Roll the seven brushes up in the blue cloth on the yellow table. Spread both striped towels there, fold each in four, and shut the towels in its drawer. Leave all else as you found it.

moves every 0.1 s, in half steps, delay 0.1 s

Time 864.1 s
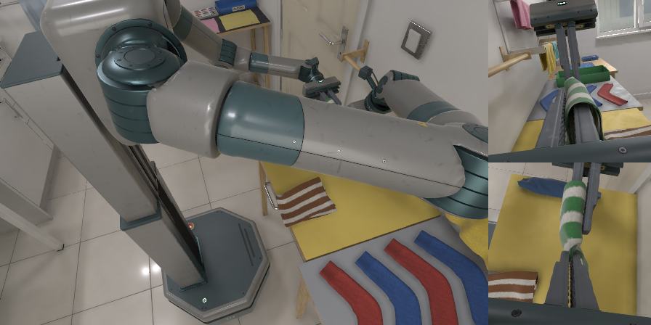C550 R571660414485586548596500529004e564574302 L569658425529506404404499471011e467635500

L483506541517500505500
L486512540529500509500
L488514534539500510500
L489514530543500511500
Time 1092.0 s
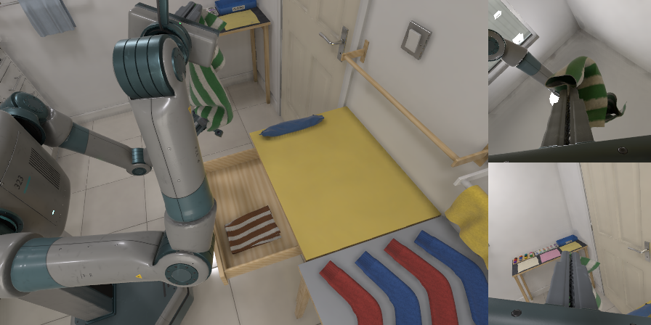C550 R473554392506514599592537489003e461623298 L463628401534436431565464567003e366713435

R517564465495494494500 L500488515532474478500
R517568465495494494500 L500488515532474476500
R517572465495494494500 L500488515532476476500
R515576465495494494500 L500490515533476474500
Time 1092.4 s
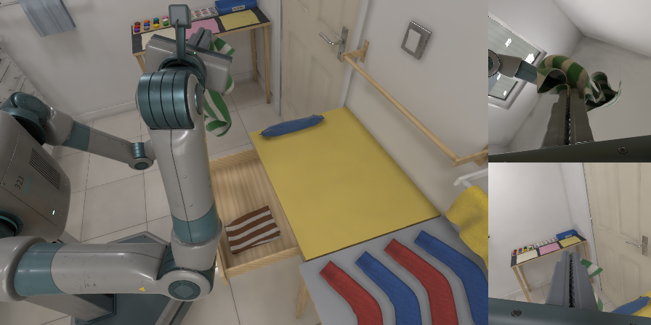C550 R476566386503516599594534491003e460633292 L464627403537445426548443567003e368710442

R516580467496494493500 L500490513533478474500
R515584471494494492500 L500488513535478473500
R514586473494494492500 L498488514535478473500
R514588473493494494500 L500488515536478471500
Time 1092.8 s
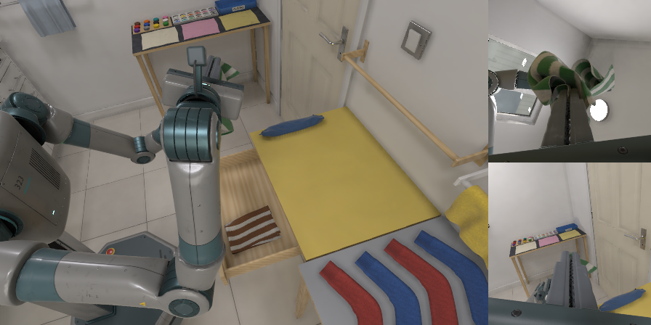C550 R479579381501518598595530493003e458643287 L464625405539453421531426559003e370706448

R512592474493494494500 L500488515536480471500
R513594477494494492500 L500488515536482471500
R512596481494494492500 L500488515536482471500
R509598484496494493500 L500486515536484469500
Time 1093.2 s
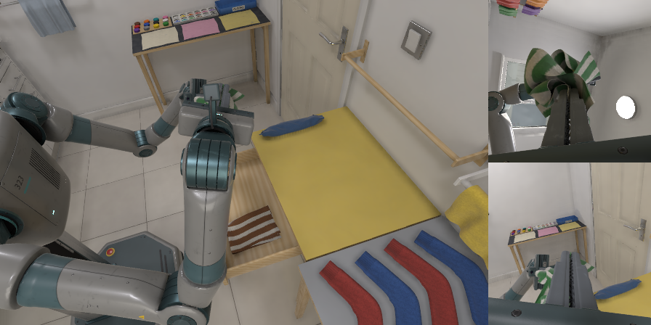C550 R481591378499521598596527495003e456651283 L464624407541462417515414548003e371703452

R508600488494494492500 L500488515536484469500
R508602488494494492500 L499486516536486469500
R507602492494492492500 L500488515536486469500
R506602493494492492500e469562493 L500486515537488467500
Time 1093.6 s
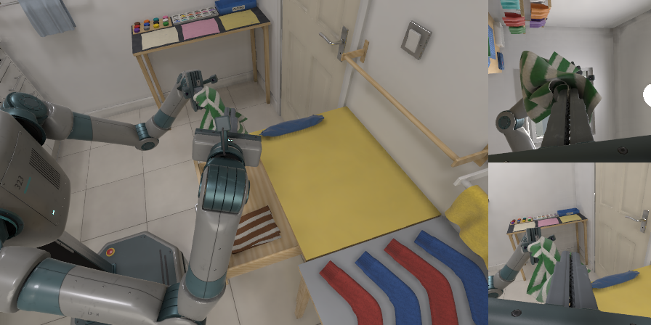C550 R483607376497524597597522498003e452661280 L465622410543471414497405530003e373699458

R503602497494492492500 L500488515537490467500
R502602501494494492500 L500488515537490467500
R501602504494494492500 L500488515539492468500
R500602506494494492500 L500488515539492468500
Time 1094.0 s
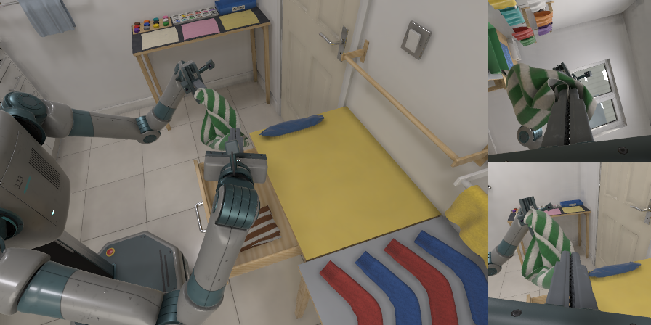C550 R484625376494527596598518501003e446673277 L465620412544483412477403508003e376692465

R499600510494494492500 L500486515539494468500
R497600512494494492500 L500488515537494467500
R495598515494494492500 L500488515537496467500
R493596517494494492500 L500488515537498467500
